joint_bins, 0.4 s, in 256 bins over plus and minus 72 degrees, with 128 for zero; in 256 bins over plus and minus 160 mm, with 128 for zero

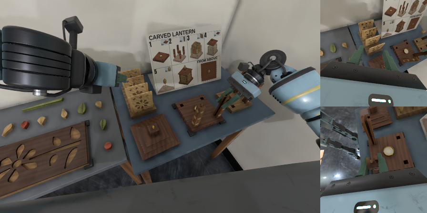R joints 63 49 -30 84 -77 101 -81, 480 -303 130, -19 68 -71, 96 27 -1, 24. L joints -28 146 60 130 -118 56 90, 489 91 296, 68 -21 -70, -31 -95 -1, 55. Torso joints 444. Base. Head -7 52. Camera 167 -9 550, 61 -7 -79, -12 -99 0

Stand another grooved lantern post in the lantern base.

127 127 128 127 127 127 126 1 128 128 128 128 128 128 128 128 128 128 128 128 128 128
